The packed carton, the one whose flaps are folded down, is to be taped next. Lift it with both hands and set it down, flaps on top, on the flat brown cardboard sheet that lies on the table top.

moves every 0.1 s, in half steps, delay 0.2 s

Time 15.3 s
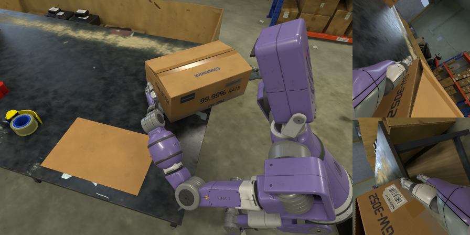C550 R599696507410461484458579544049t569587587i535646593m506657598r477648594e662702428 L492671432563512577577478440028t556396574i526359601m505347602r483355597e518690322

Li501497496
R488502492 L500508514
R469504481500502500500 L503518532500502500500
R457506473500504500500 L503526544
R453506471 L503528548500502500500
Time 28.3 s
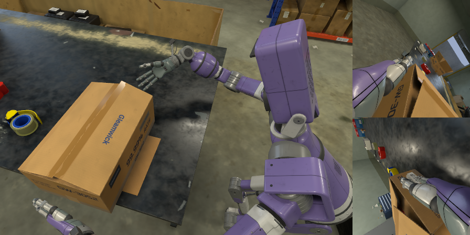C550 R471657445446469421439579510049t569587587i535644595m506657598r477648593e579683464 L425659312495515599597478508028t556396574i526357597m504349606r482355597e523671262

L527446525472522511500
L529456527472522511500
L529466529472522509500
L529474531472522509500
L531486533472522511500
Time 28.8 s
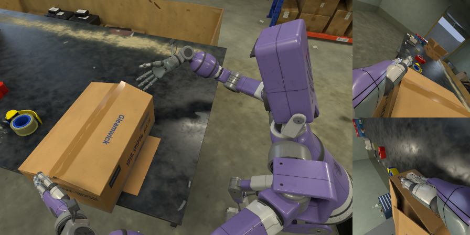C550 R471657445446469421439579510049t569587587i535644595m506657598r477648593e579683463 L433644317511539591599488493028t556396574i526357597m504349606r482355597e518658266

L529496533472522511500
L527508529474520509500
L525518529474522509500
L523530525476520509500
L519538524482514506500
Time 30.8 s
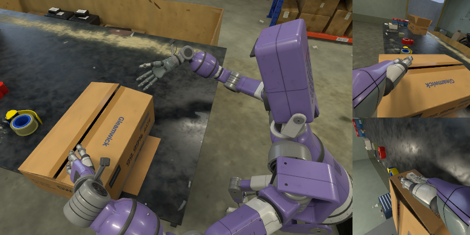C550 R471657446446469421439579510049t569587587i535644595m506657598r477648593e579683464 L447649328528573562594493466028t556396574i526357597m504349606r482356598e516654268

L520470433
L518478438
L517484446
L509492470
hold
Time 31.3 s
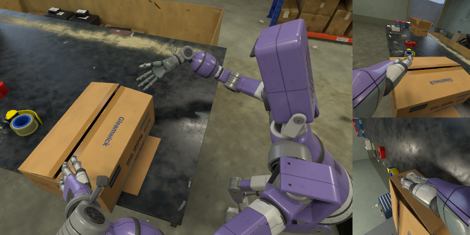C550 R471657446446469421439579510049t569587587i535644595m506657598r477648593e579683464 L452639311528573562594493467028t556396574i526357597m504349606r482356598e519649263

hold
hold
L500500498
hold
L500500500
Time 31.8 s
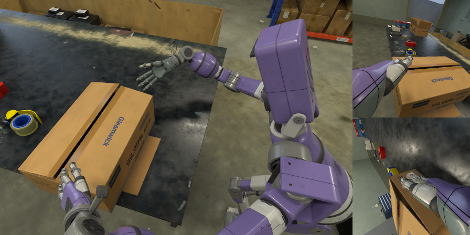C550 R471657446446469421439579510049t569587587i535644595m506657598r477648593e579683463 L453638307528573562594493466028t556396574i526357597m504349606r482356598e520648261

hold
hold
hold
hold
hold
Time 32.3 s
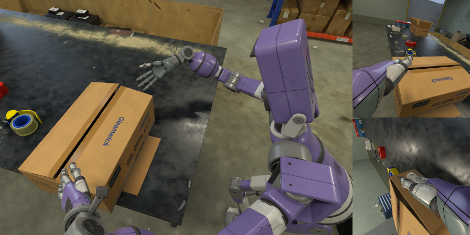C550 R471657446446469421439579510049t569587587i535644595m506657598r477648593e579683464 L453638307528573562594493466028t556396574i526357597m504349606r482356598e520648261

hold
hold
hold
hold
hold
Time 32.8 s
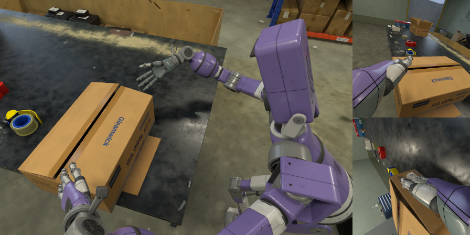C550 R471657446446469421439579510049t569587587i535644595m506657598r477648593e579683464 L453638307528573562594493466028t556396574i526357597m504349606r482356598e520648261

done
